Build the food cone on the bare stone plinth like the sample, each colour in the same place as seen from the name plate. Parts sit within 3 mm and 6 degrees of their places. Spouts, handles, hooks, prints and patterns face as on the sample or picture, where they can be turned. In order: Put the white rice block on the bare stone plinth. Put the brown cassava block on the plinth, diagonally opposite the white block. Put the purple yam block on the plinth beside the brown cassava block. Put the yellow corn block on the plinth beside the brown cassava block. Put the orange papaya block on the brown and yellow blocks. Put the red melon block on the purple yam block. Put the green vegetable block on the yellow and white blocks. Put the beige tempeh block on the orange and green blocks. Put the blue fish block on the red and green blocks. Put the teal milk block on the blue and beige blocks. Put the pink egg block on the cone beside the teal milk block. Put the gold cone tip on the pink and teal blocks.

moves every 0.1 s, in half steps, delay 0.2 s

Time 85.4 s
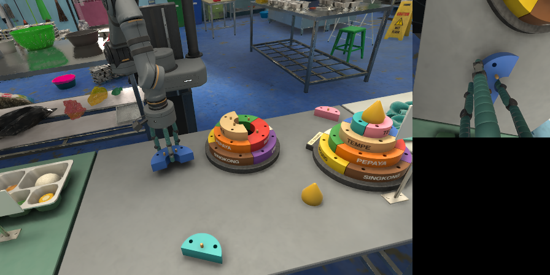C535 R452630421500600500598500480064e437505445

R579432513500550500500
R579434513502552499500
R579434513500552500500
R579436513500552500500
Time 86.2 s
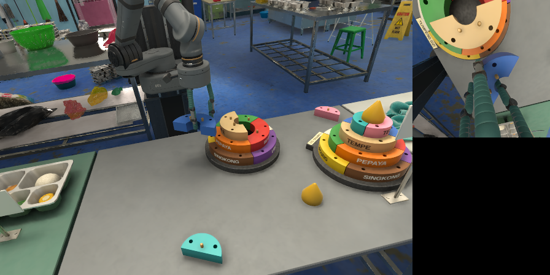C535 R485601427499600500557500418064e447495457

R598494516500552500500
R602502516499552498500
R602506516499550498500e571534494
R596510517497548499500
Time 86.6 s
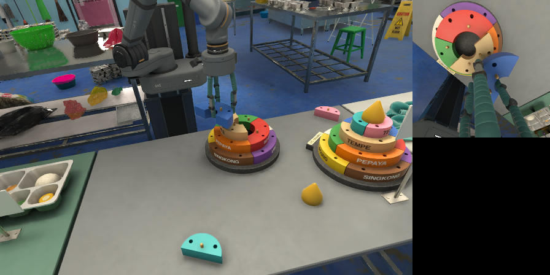C535 R506596430499600500520500402064e460497456

R591512516497548499500
R574518512499538498500
R554522510499528498500
R528520504499516498500
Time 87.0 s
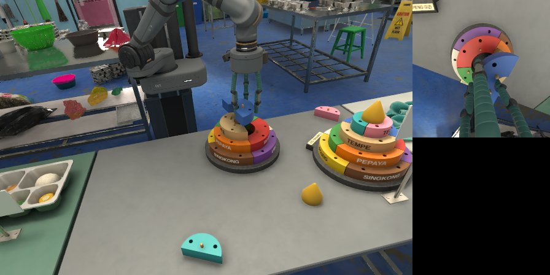C535 R527598434500600500482500402064e477504455

R511516500499508498500
R502510499
hold
R498500501
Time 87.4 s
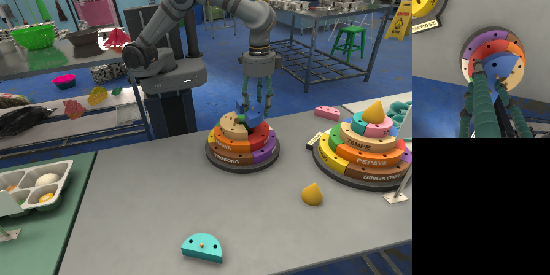C535 R535602435500600500468500405064e484509455

hold
hold
R497510499
R495522498
R495528498
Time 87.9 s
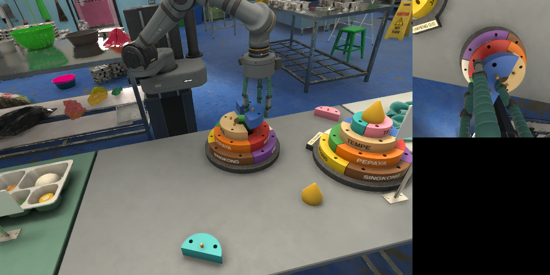C535 R535603435501600500467500405064e483509455

R495528498
R496522500
R497518499
R500514500500498500500
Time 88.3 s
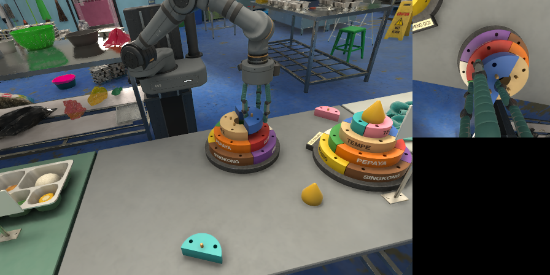C535 R534609435500600500468500405064e484511454

R500512500
R499510503
R500508500
R500504500
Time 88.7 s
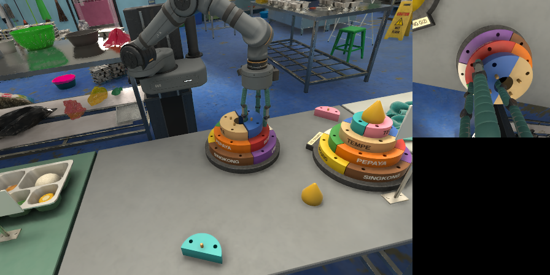C535 R534612435501600500468500405064e485513454

R500502500
hold
hold
R500502500500500500515
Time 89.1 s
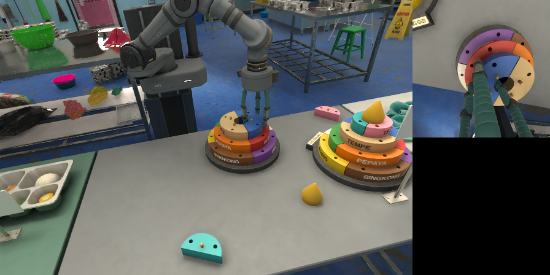C535 R534613435501600500468500405064e485513454

hold
hold
hold
hold
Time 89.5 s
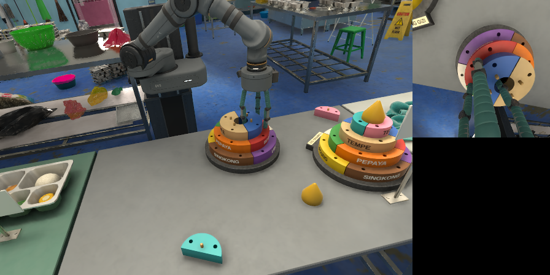C535 R534614435501600500468500405075e485513454

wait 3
R500490500
R500476500
R500456500
R499440498497500499460
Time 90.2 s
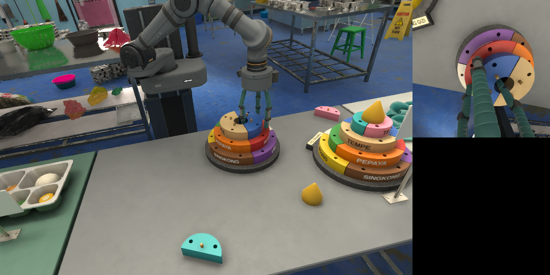C535 R534613435501600500468500405079e484513454

R495436487495502498460
R486442471495504498460
R477460449495504498460
R468480429494504496465e469500476
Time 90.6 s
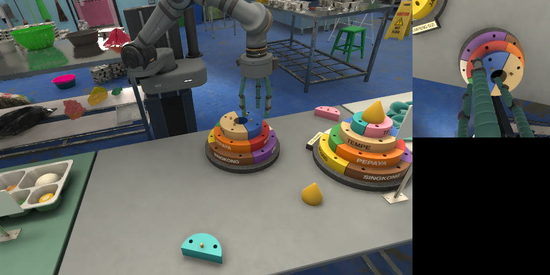C535 R533601434502600497468498405071e481507455

R462494414494506496500
R455502408494506496500
R457506405494504496500
R458506405492504497500
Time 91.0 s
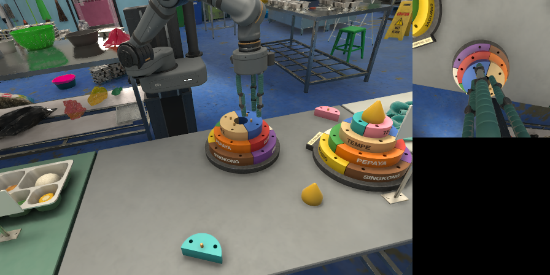C535 R527595419504600493464495407037e474505451

R457506405492506497500
R454506404493506494500
R456508404493504494500
R456512404491504495500
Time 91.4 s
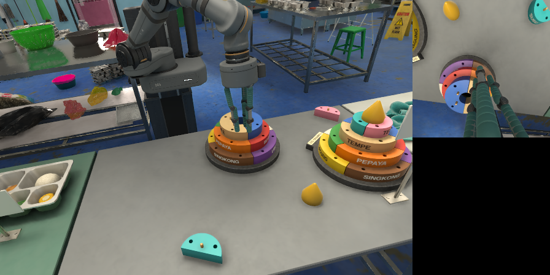C535 R517596398507599488461492408028e468507442

R457520407492506497500
R458524409492506497500
R458530409493504494500
R458532409493504494500e477544455
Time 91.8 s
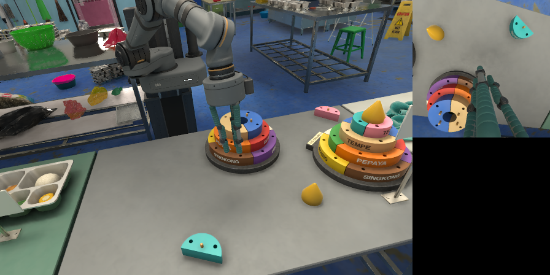C535 R507599378510598483457489410028e463511432

R458534409491504495500
R461534412491504495500
R461532410491506495500
R461534410491506495500
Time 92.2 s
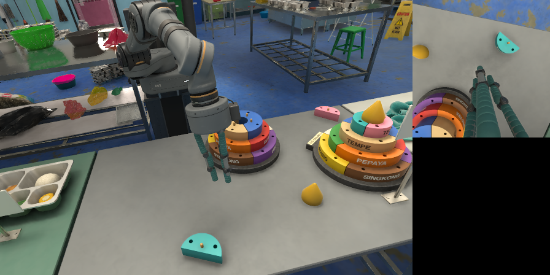C535 R497606357512597479454487412028e459521422

R461536412493504494500
R464538418493504494500
R471540434492504497500
R480538452495502498500
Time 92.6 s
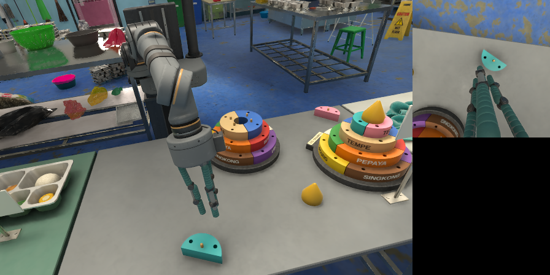C535 R488614338515595474450485415028e456533411

R490530472
R498522486497502499500
R502512495
hold
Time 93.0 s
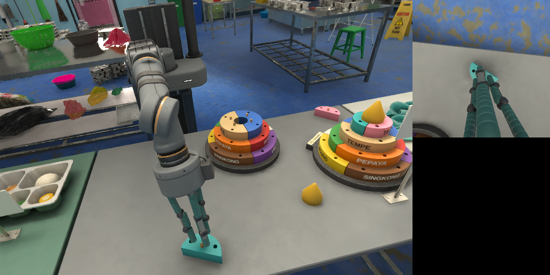C535 R483622327517594472448484416028e455544404

R500500500
hold
hold
R498514501
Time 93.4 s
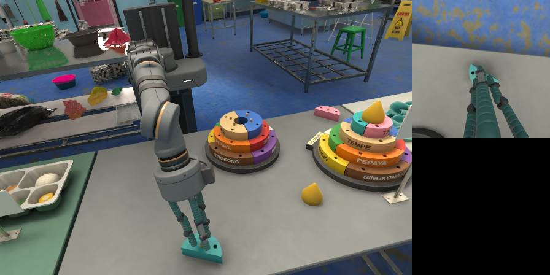C535 R483623326517594470447483417028e455545404

R496528500497498499496
R497528499
R497518499500500500491
R500510500
